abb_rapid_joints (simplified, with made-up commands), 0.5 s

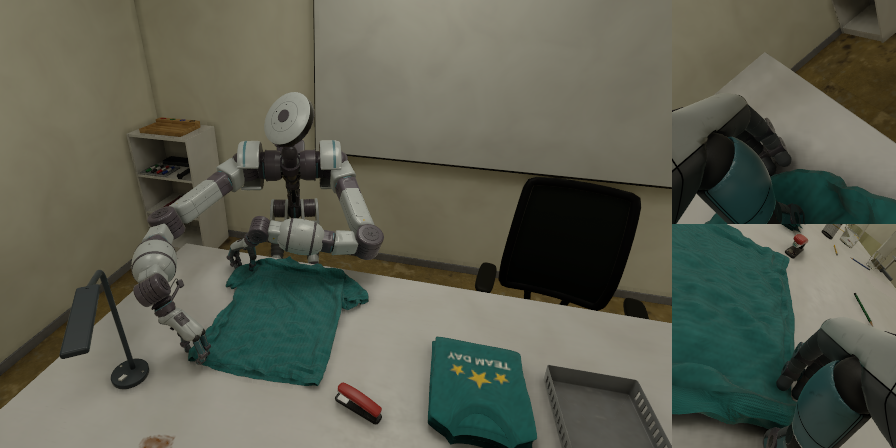R joints 108 40 -68 58 98 -64 -45, 955 -304 28, 0 0 -100, 57 82 0, 46, tips 22 25 153, 30 92 155, 6 92 155. L joints 103 18 -81 116 86 -68 -26, 454 -204 21, 1 1 -100, 49 87 1, 46, tips 21 -25 153, 30 -92 155, 6 -92 155. Torso joints 292. Base. Camera 1942 80 1051, -87 7 -49, 7 100 1
T_ROB_R: MoveAbsJ [108.1,40.0,-67.6,58.3,98.0,-64.2,-45.0], v10, fine, tool0;
T_ROB_R: g_MoveTo 46.1;
T_ROB_R: Set_thumb [21.5,25.2,153.5];
T_ROB_R: Set_index [30.0,91.6,154.9];
T_ROB_R: Set_middle [5.7,91.7,155.0];
T_ROB_L: MoveAbsJ [102.9,17.5,-81.0,115.7,86.4,-67.6,-26.3], v10, fine, tool0;
T_ROB_L: g_MoveTo 46.0;
T_ROB_L: Set_thumb [21.0,-25.4,153.1];
T_ROB_L: Set_index [29.9,-91.6,154.7];
T_ROB_L: Set_middle [5.9,-92.1,154.7];
Set_torso [291.7];
Set_base [0.0,0.0,0.0];

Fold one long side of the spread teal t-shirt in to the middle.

T_ROB_R: MoveAbsJ [108.1,40.0,-67.6,58.3,98.0,-64.3,-45.0], v10, fine, tool0;
T_ROB_R: g_MoveTo 29.4;
T_ROB_R: Set_thumb [21.6,33.3,153.5];
T_ROB_R: Set_index [30.0,81.7,154.8];
T_ROB_R: Set_middle [5.7,81.2,154.9];
T_ROB_L: MoveAbsJ [102.8,17.5,-81.1,115.6,86.3,-67.5,-26.4], v10, fine, tool0;
T_ROB_L: g_MoveTo 31.8;
T_ROB_L: Set_thumb [21.4,-32.8,153.4];
T_ROB_L: Set_index [29.9,-82.6,154.7];
T_ROB_L: Set_middle [6.0,-82.8,154.8];
Set_base [-0.1,0.2,0.0];
